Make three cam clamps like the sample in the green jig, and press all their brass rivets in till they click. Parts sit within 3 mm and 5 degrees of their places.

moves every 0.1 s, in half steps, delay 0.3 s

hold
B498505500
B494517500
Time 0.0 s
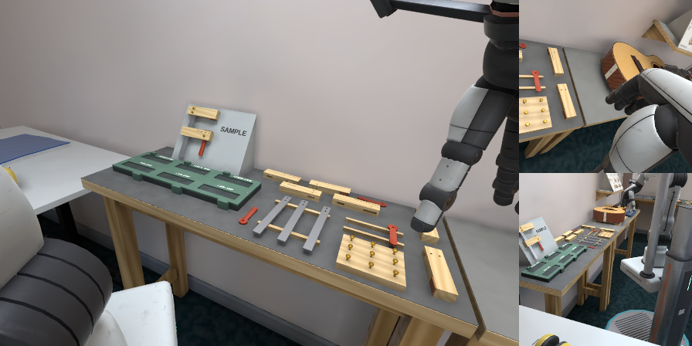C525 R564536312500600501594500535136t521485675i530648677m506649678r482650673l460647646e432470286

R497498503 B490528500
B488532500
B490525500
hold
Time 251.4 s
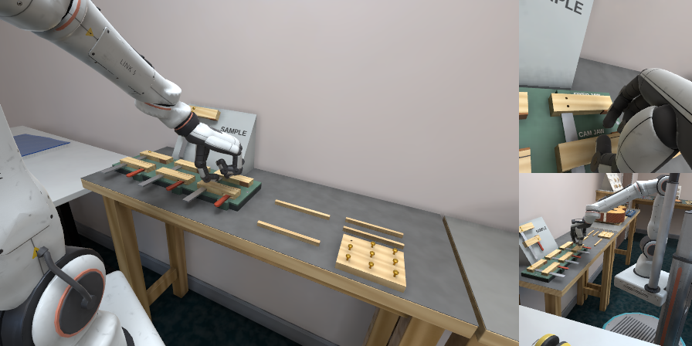C525 R480585412507600504590492542003t524549655i526585657m509562605r486557594l470556584e434481299

R606496420
R606498420
R603498418
R604496420
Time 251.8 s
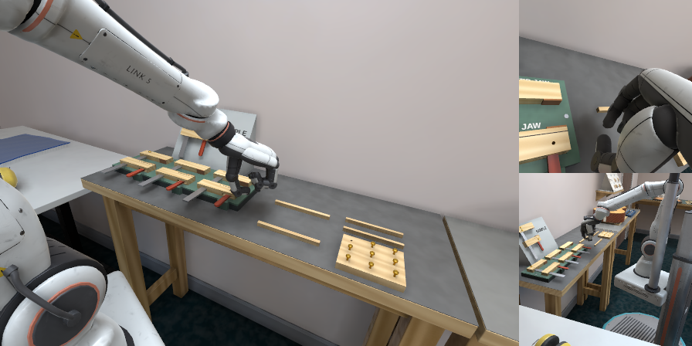C525 R503585395506600504590493542002t524550655i526585657m509562605r486557594l470556584e428482289

R604496420
R602498421
R600498423
R597500426
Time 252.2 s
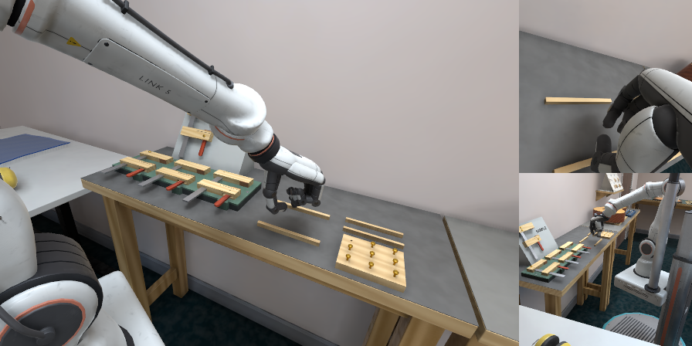C525 R525585378506600505590492542002t524550655i526585657m509562605r486557594l470556584e423482292

R586500433
R569502445
R550502461
R531500476
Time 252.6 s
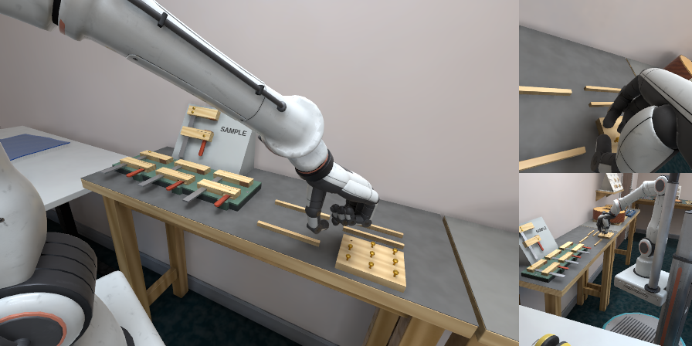C525 R546585362506600505591492542002t524550655i526585657m509562605r486557594l470556584e428481300

R515500488
hold
hold
hold
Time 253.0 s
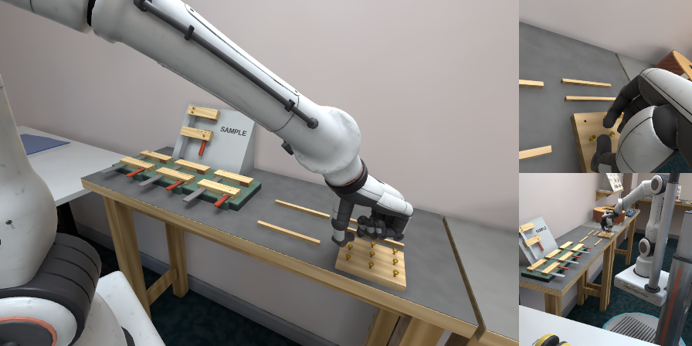C525 R556586354507600505591492542002t524550655i526585657m509562605r486557594l470556584e434480303

hold
hold
R498500500
hold
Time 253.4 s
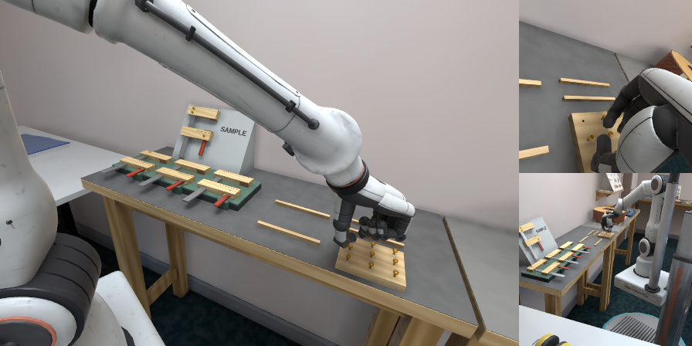C525 R556586354508600504591491541002t524550655i526585657m509562605r486557594l470556584e435480303

hold
R499504502
R497512505
R497522505
R497528505
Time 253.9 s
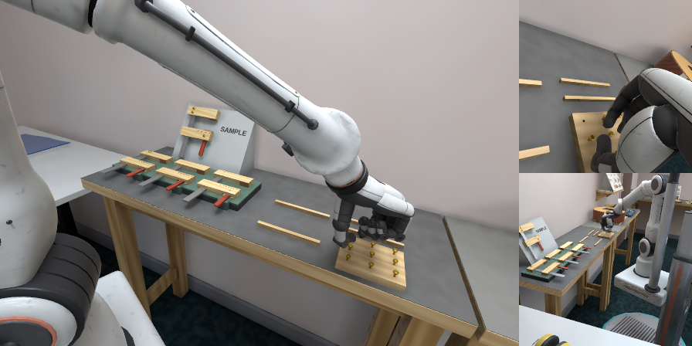C525 R556586354508600504591491541002t524550655i526585657m509562605r486557594l470556584e434480303

R497528505
R499526502
R500518500
R500510498
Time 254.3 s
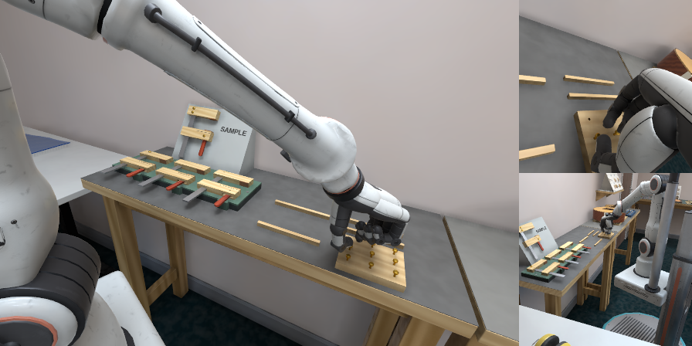C525 R556590355508600504591491541002t524550655i526585657m509562605r486557594l470556584e437480304

hold
hold
R498502500t500501500i500499500
Rt500503500i500496500
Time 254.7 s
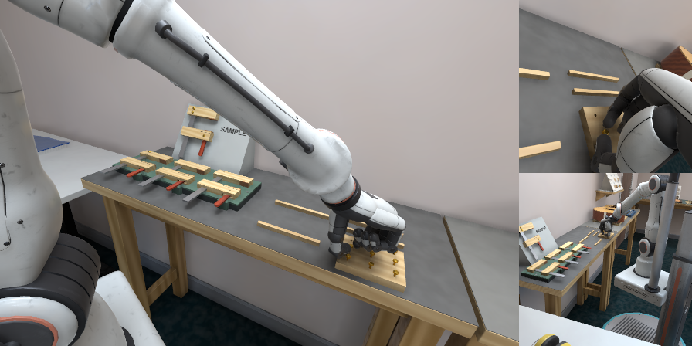C525 R556594356508600504591491541002t525550655i526585657m509562605r486557594l470556584e439481305

hold
Rt500503500i500496500
Rt500498501i500496500
Rt500501499i500498498m500500499r500500499
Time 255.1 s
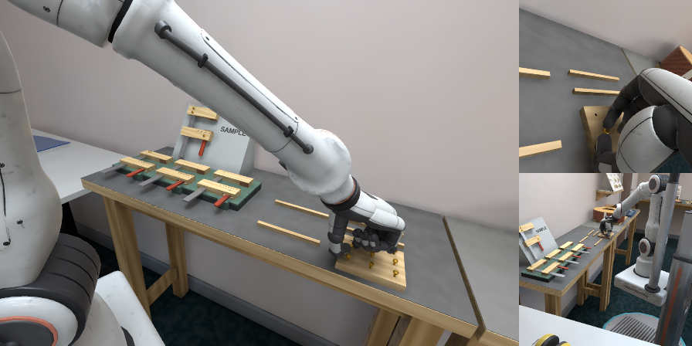C525 R555594356508600504591491541000t525553654i526583657m509562605r486557594l470556584e439481305

Rt501504498i501495497m500500496r500500496l501500497
Rt501508496i501493495m500499495
Ri501494497m500500495r500500496l501501496
Ri501493497m500500495r500500496l501501496
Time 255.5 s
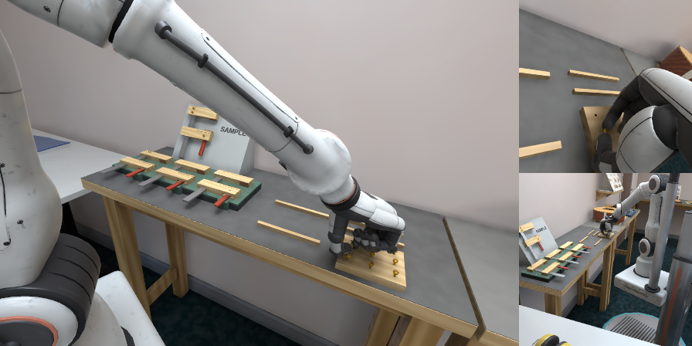C525 R555594356508600504591491541000t524552654i526581656m509562605r486557593l470556584e439481305

Rm500500496r500500496
Rm500500496r500501496l500501497
Rt501507497m500500496r500501496l500500497
hold
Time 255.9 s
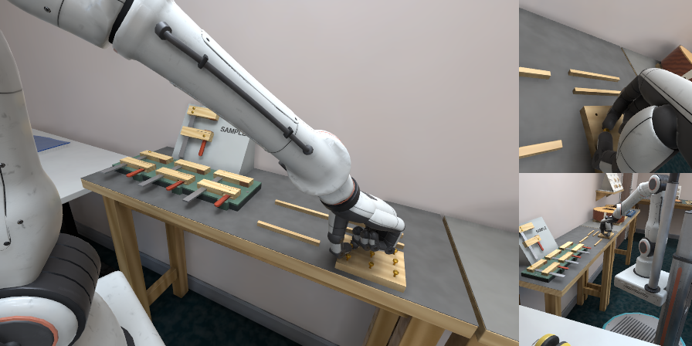C525 R555595356508600504591491541000t524554653i526580655m509562598r486557587l470557578e439481305

R500494500m500500496r499501496l500501497
R500488500
R500482500m500501497l500501497
R498480500m500502498r500502498l500501498
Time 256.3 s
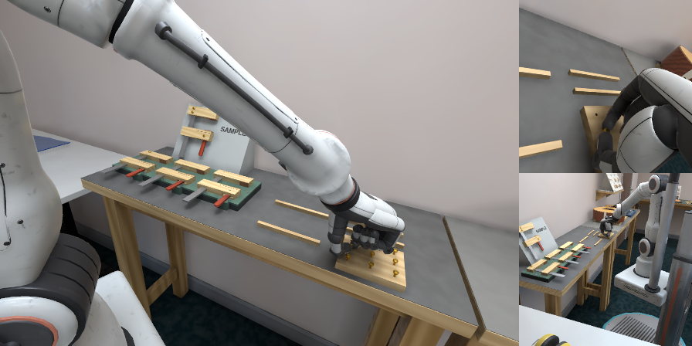C525 R555595356508600504591491541000t524554653i526580656m509562594r487557583l470557576e439481305

R493482504
R484484510
R472478521m500501499r499502499
R458472531
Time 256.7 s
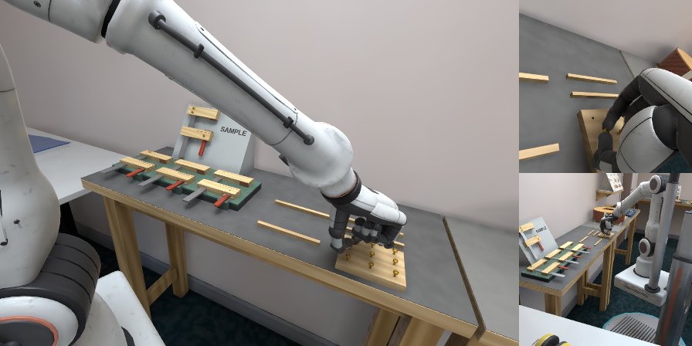C525 R555591356508600504591491541000t524554653i526580656m509563590r486559580l469559573e437480304

R442468541
R430468551
R422474557
R418484560
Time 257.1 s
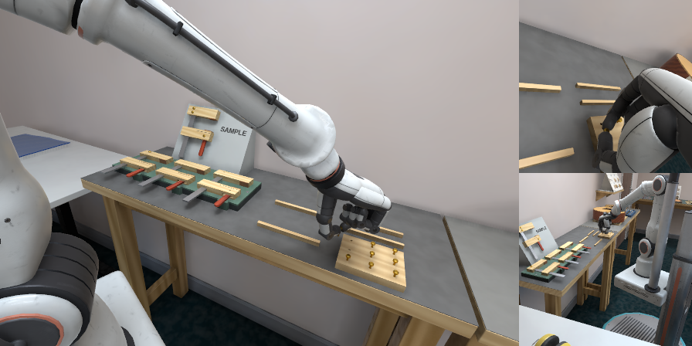C525 R548586362508600504591491541000t524554653i526580656m509564589r485561579l469559572e431481302

R417490562
R411498566
R411502566
R411502566
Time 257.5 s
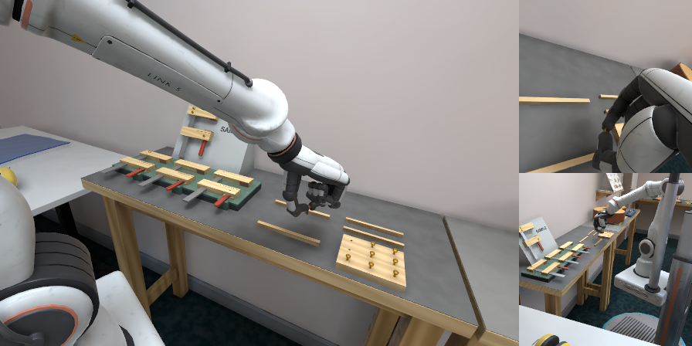C525 R531581374509600504591490541000t524554653i526580656m509564589r485561579l469559572e422482294

R411502566
R413502565
R413504565
R413504563
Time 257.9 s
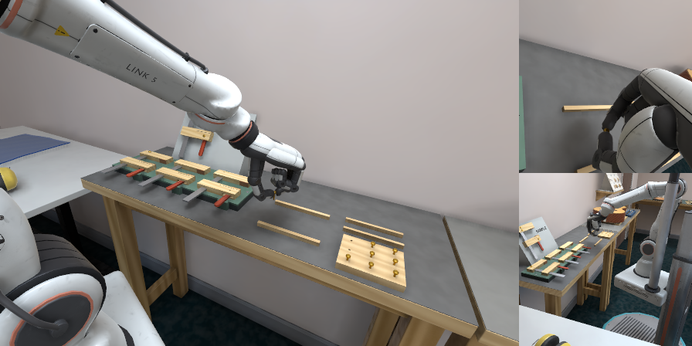C525 R512580388510599504591490541000t524554653i526580656m509564589r485561579l469559572e423483287

R411502564
R413502563
R411502566
R415502563
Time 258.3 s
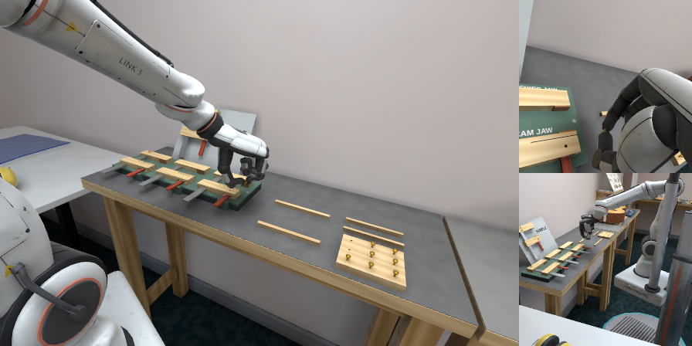C525 R493581402510599504591490541000t524554653i526580656m509564589r485561579l469559572e430482288

R413502563
R413504563
R413502563499498504500
R414502561
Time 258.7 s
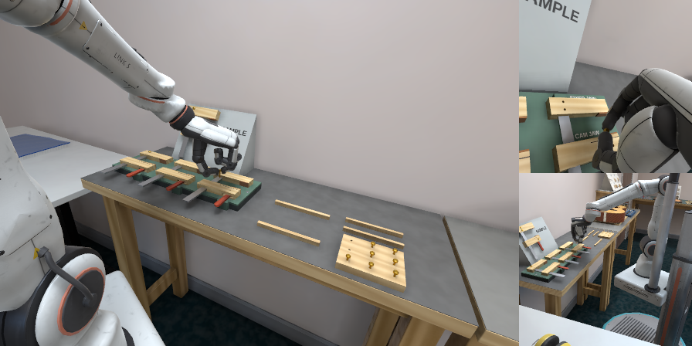C525 R474581416510599504591490541000t524554653i526580656m509564589r485561579l469559572e434481298

R413502563
R415502563
R414500561
R414500561
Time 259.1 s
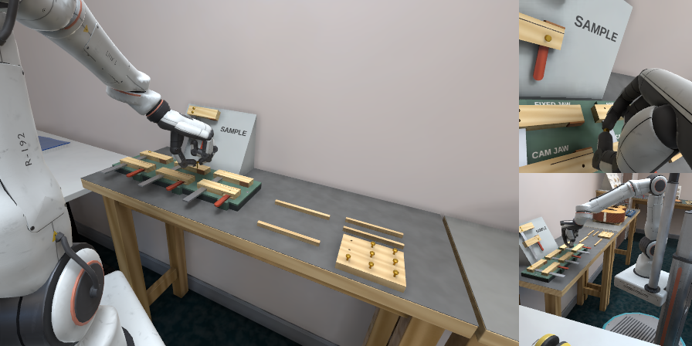C525 R454581430509600503591490541000t524554653i526580656m509564589r485561579l469559572e434481312

R415502563
R415502563
R415502563
R416504560
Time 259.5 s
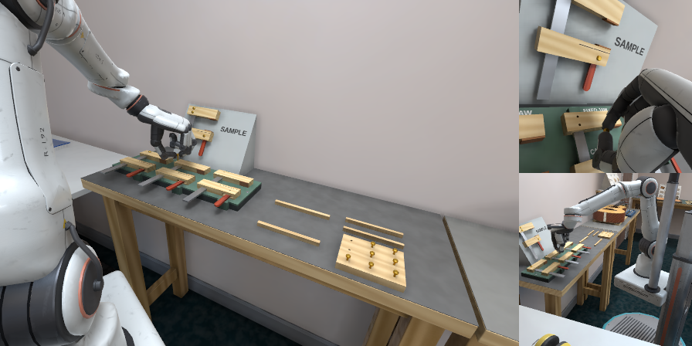C525 R435581444509600503591491541000t524554653i526580656m509564589r485561579l469559572e429484327

R418508560
R422510557
R436512547
R448510538
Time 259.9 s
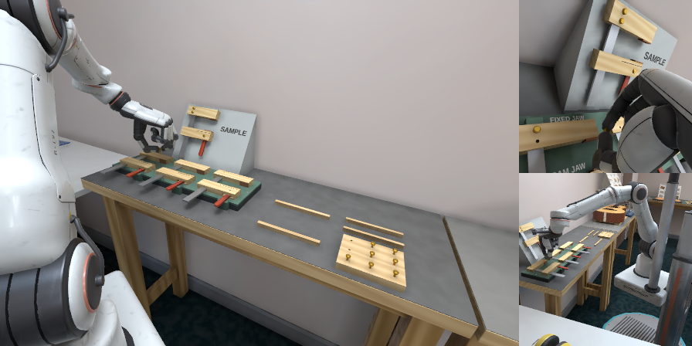C525 R416582458509600503591491541000t524554653i526580656m509564589r485561579l469559572e420491342

R465508525
R481504513
R493502506
R498498500
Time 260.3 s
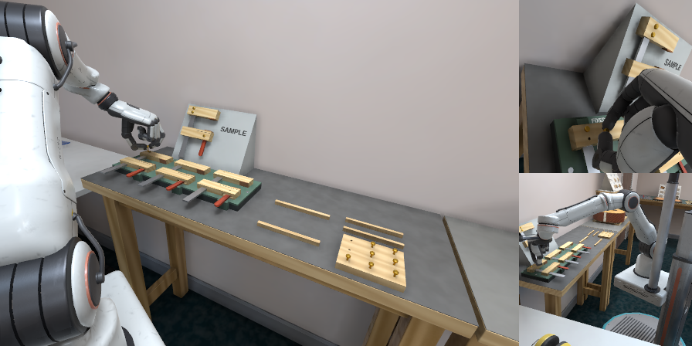C525 R402585468509600502591491541000t524554653i526580656m509564589r485561579l469559572e412500354

hold
hold
hold
Rt502508497i501494498
hold
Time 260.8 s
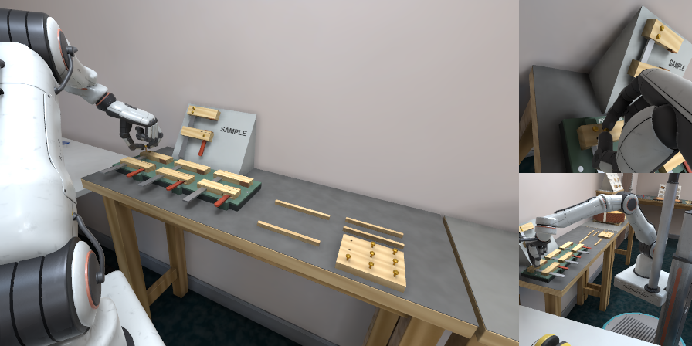C525 R400585469508600503590492542000t524554653i526580656m509564589r485561579l469559572e410502356

R503498497
hold
hold
hold
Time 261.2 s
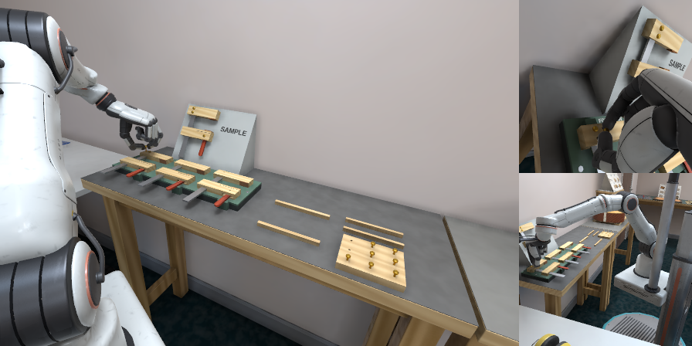C525 R400585469508600503590492542000t525555653i526580656m509564589r485561579l469559572e411502356

hold
R501500498
R501502498
R501506498
hold
R500502498
R500502498
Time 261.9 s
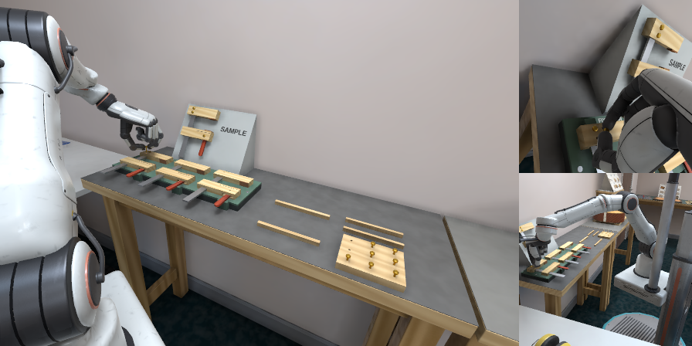C525 R401586469508600503590492542000t525555653i526580656m509564589r485561579l469559572e411502356

hold
R501502498
hold
R501502498
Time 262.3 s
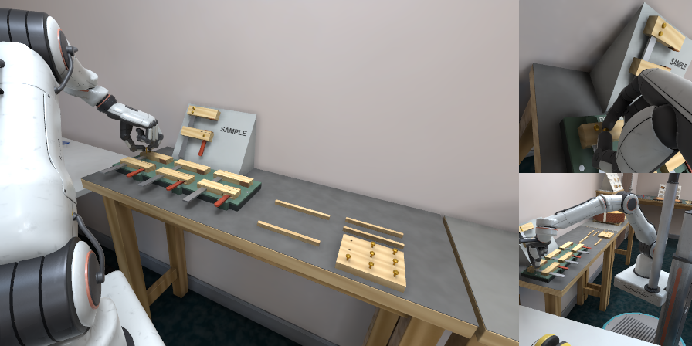C525 R401587469508600503590492542000t525555653i526580656m509564589r485561579l469559572e411502356

hold
R501502498
hold
R501502498
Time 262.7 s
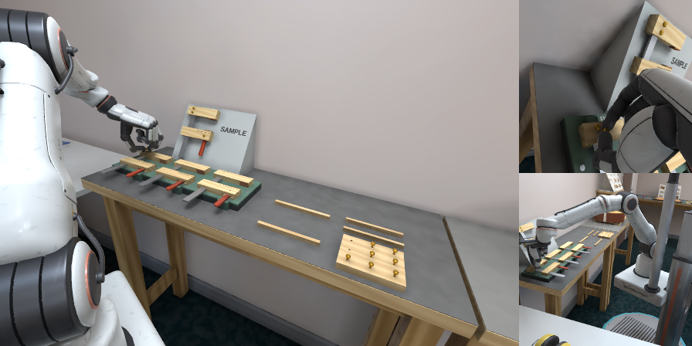C525 R401587469508600503590492542000t525555653i526580656m509564589r485561579l469559572e411502356

R500502498i501492497
R500502498
hold
hold
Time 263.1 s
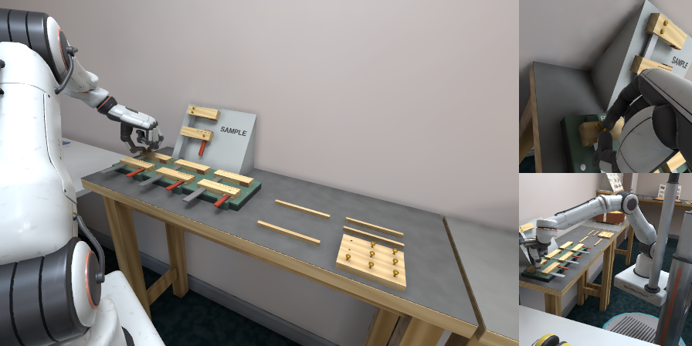C525 R401588469508600503590492542000t525555653i526580656m509564589r485561579l469559572e411502356

Rt501504498i501496498
Rt500501500i500499500
Rt500499500i500501500
Rt500498500i500502500
Rt500498500i500502500
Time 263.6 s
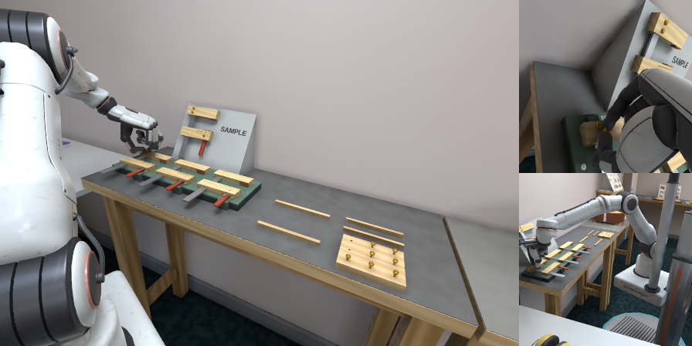C525 R401588469508600503590492542000t525554653i526580657m509564589r485561579l469559572e410502356

Rt500497500i499503500
Rt500497500
Rm500499504r500499502l500499502
Rt500498501m500499508r501495505l501496504
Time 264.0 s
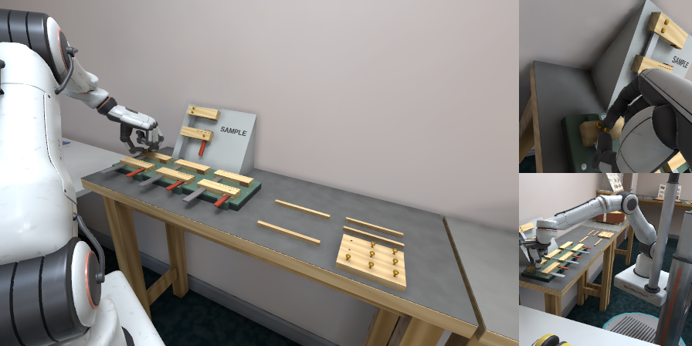C525 R401589469508600503590492542001t525552653i525583657m509564589r485561579l469559572e410503356

Rm500499508r500497509l500498506
R502492500m500500509r500499505l502497506
R501484498m499502505r500500504l501499508
R501476498i500500499m499500503r500500503
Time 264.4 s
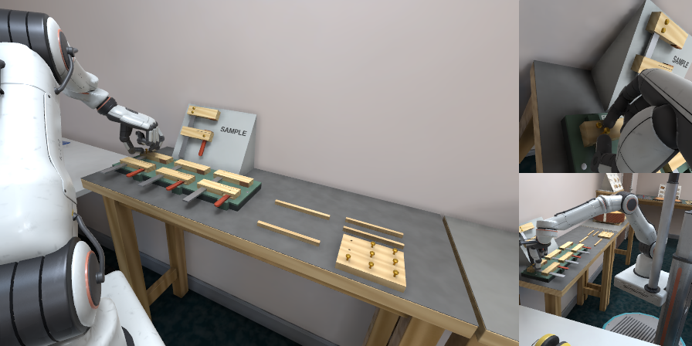C525 R401589469508600503590492542003t525549654i525585657m509563595r486557583l469557575e410503356

R500476498m500500503
R500480498t500505500i501494499m500498505r500500505
R500488498i501495500
hold
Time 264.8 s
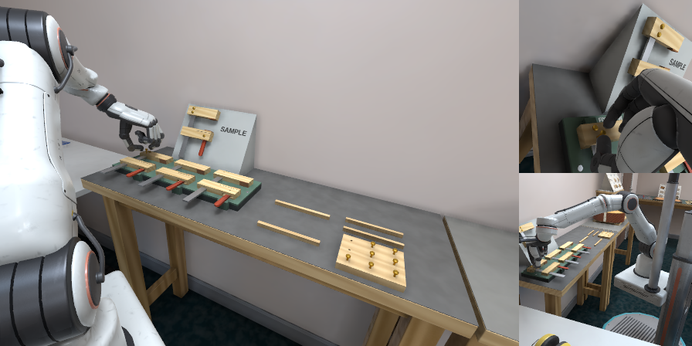C525 R401585469508600503590492542004t524549654i525585657m509564601r486557589l470555583e411502356

Rt500503500i500495500
R501500498i500495500
Rt500503500i500495500
Rt500503500i501496500
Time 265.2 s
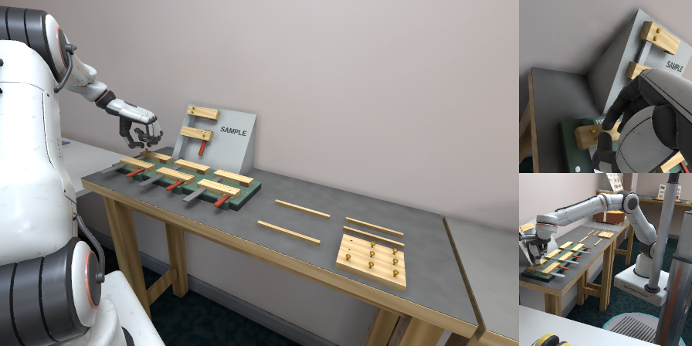C525 R400583469508600503590492542000t525553654i526581657m509562605r486557593l470555584e411502356

Rt500504500
Rt500499500i500499500
R500500498t500503499i500496498m500500499r500500499
R500506498t500502499m500500496r500501496l501501497
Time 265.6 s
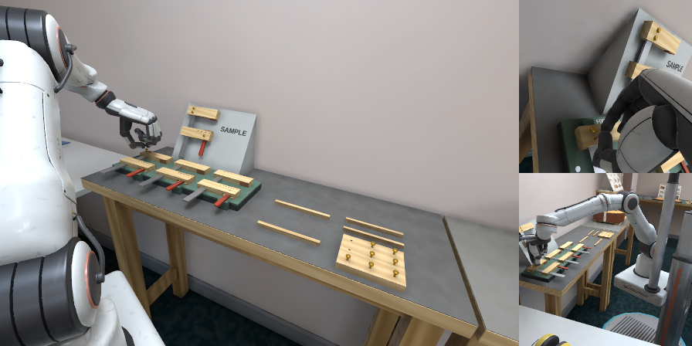C525 R400584469508600503590492542000t525556655i527576657m509562605r486557593l470555584e411502356

R501510498t501505498i501494497m500499495r500500496l501501496
R501510498t500502499i500498499m500500495r500500496
R501510498i500498499m500500495r500500496l500501497
R501514498t500503499i500497499r500501497
R501516498
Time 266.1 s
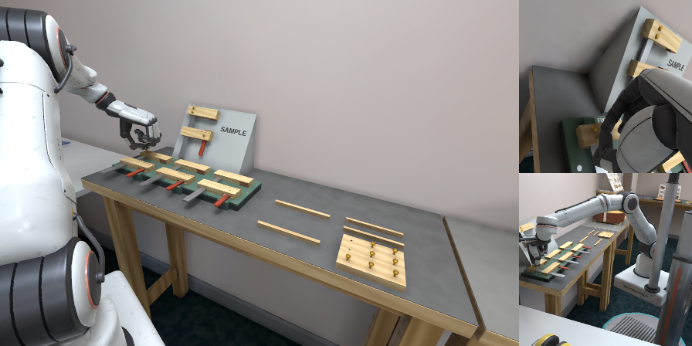C525 R400585469508600503590492542000t524557655i527574656m509562602r486557590l470556582e411502356

R501516498
R501518498
R501520498t501504499i501497499
R501522498t501505498i501496498m500501499r499501499l500500499
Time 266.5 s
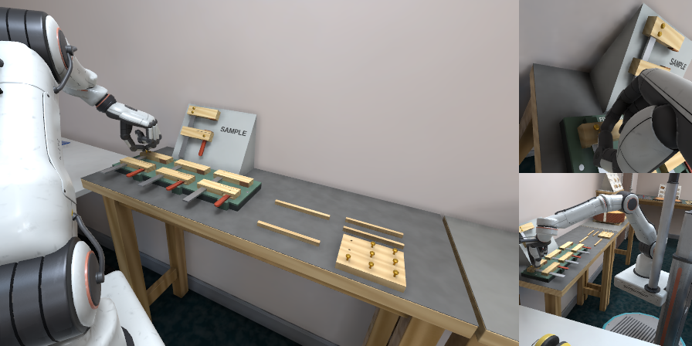C525 R400586469508600503590491542000t524557654i527574656m509562597r486558587l470557579e410502356

R501526498m500501498r499501498l500500498
R501528498t501505498i501495498m500501497r499501497
R501528498t501506498i501494498m500500497r500501497l501501498
R501528498m500500497r500501497l501501498
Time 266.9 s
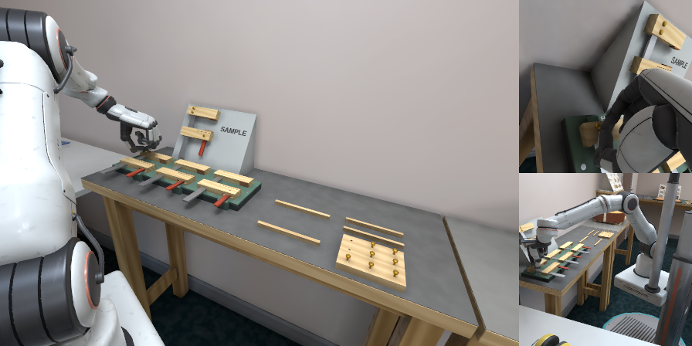C525 R400588469508600504590491542000t524557653i527574655m509562597r486558586l469557578e410502356

R502498500500500500500t501507498i501493498r500501497l501501498
R501498498498500500500t501508498m500501498r500501497l500501498
Ri501493497m500501497r500502498l500501498
Rr500501498
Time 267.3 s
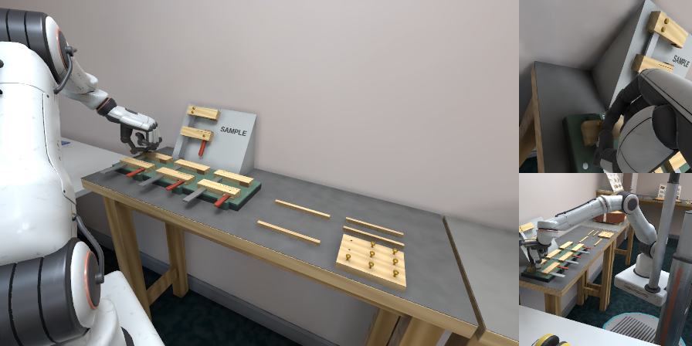C525 R400589469508600505590491542000t524557652i528573654m509563593r486559583l469558576e410502356

R501502498l500500499
Rm500500499r499501499
R501500498
R501488498498500499500
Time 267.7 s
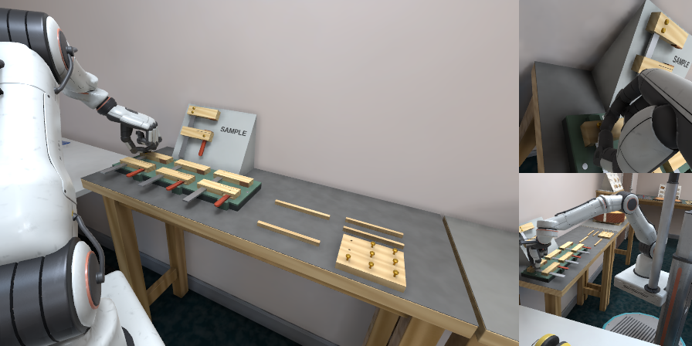C525 R400588469507600504590492542000t525557654i528573656m509564590r486561580l469559573e410502356

R501476498r500500499
R501478498500500500500
hold
hold
hold
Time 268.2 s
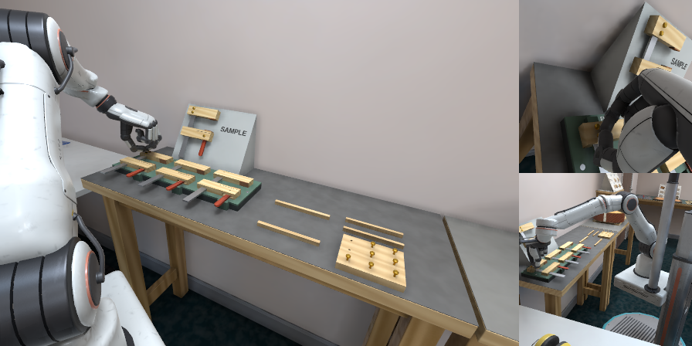C525 R400586469508600503590492542000t524558654i528573656m509564589r485561580l468559573e410502356

R510498491
R522498480t501504498i500497498m500499503r500499502l501499502
R539498467t500497500i499504500m500499508r500499506l502496505
R555498455t500492501i499510501m500498515r501495510l501497510
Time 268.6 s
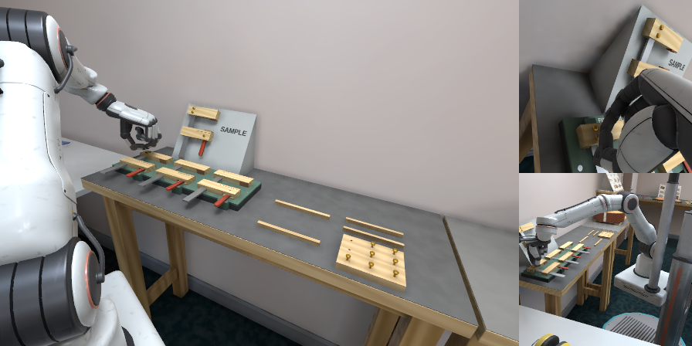C525 R401585468508600503590492542000t524558654i528573656m509564589r486561579l468559573e411501355

R573498438500498500500t500492501i499510501r500497511l501498509
R589496426i499507501
R601496417i499503500m500500503r499501504
R599498417500498500500l501500502
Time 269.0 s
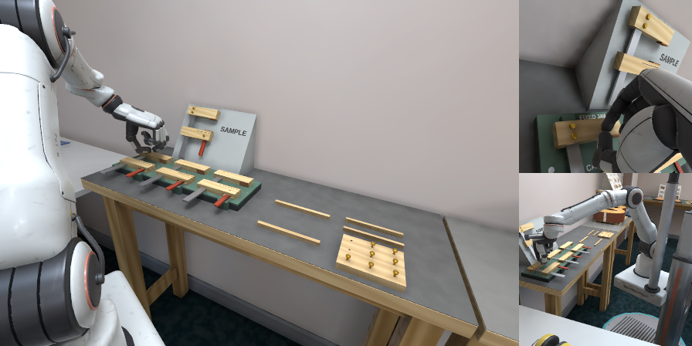C525 R410585461508600503590492542000t524553654i527580656m509562601r486557587l469555580e415496349

R600498415r500500501l501500501
R602498414498500499500r500500501
R601498417498500499500
R601498417
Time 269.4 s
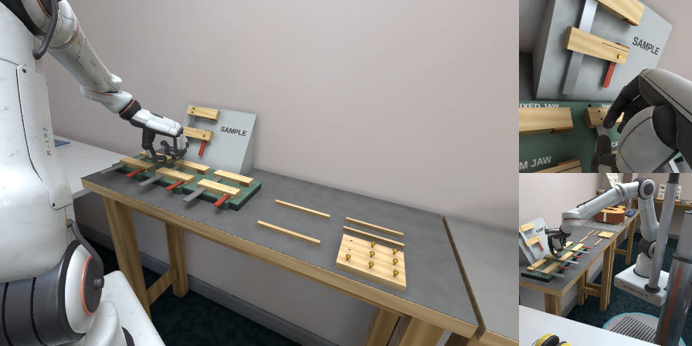C525 R435585441507600504589492544003t524549655i526585657m509561606r485557593l470556585e429484326

R606498413500498498500
R604498414
R601496417t500501500
R602496414499500496500
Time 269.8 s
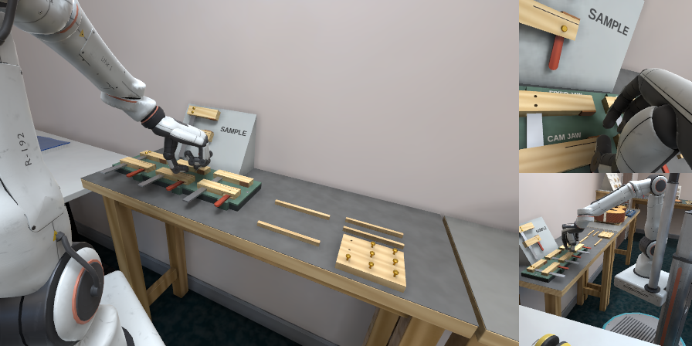C525 R455585425506600504589493545003t524549655i526585657m509561606r486557594l470556585e434481311

R603498416499498496500
R605498416
R601498417
R597496420499500496500
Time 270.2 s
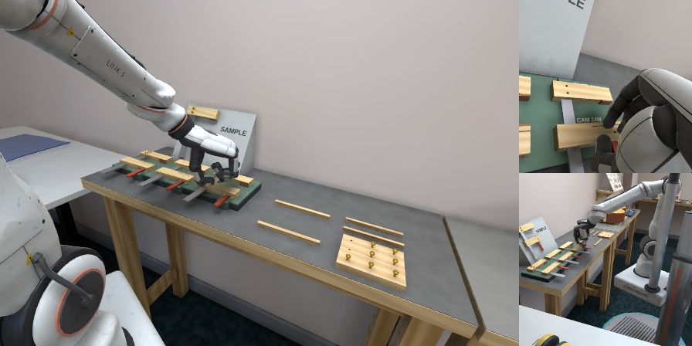C525 R477585407506600505588493547002t525550655i526585657m509561606r486557594l470556585e433481292

R596496422
R594498425499500496500
R592498425
R587496428497500497500
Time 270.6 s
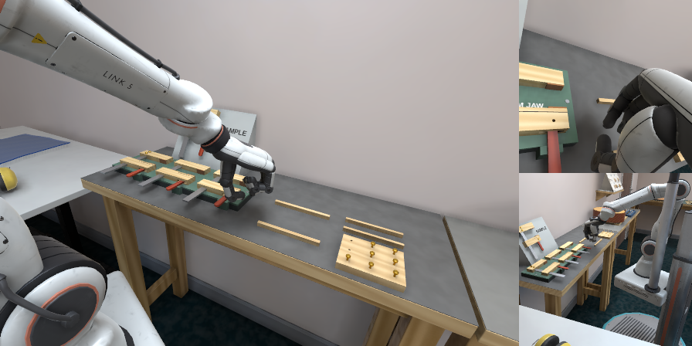C525 R499585389506600505587492548002t525550655i526585657m509561606r486557594l470556585e424484282

R584496431497498497500
R582498434
R579498437500500498500
R576498440
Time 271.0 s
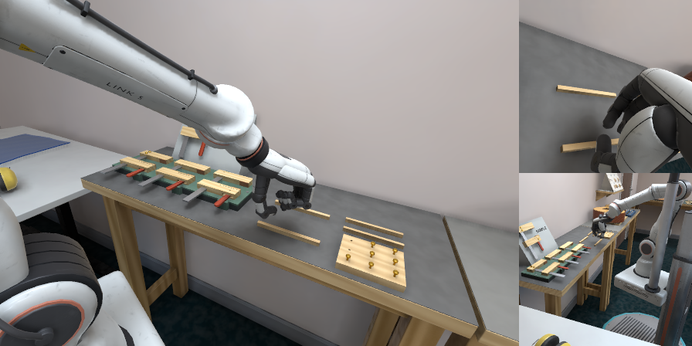C525 R518585374506600505587492549002t525550655i526585657m509561606r486557594l470556585e416484286

R575500438500498498500
R574502440
R570502443
R565504448
